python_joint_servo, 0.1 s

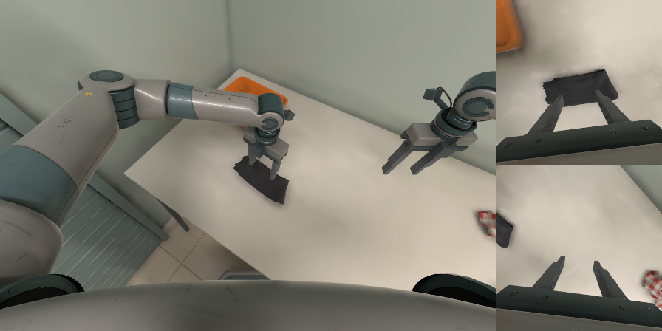R joints 98 77 -114 123 -98 75 -132, 447 -434 982, 0 0 -100, -1 -100 0, 70. L joints 74 10 -99 97 72 -81 50, 513 -50 878, 0 1 -100, -65 -76 0, 79. Torso joints 812. Base. Head 0 58. Camera 124 -3 1522, 53 0 -85, 0 -100 0
right.servo_j([1.708, 1.337, -1.987, 2.154, -1.703, 1.316, -2.307])
right.gripper.move(0.070)
left.servo_j([1.289, 0.172, -1.731, 1.698, 1.264, -1.412, 0.867])
left.gripper.move(0.079)
torso.move(0.812)
base.move(0.000, 0.000, 0.000)
head.move(-0.001, 1.012)

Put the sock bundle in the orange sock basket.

left.servo_j([1.238, 0.166, -1.754, 1.654, 1.217, -1.369, 0.846])
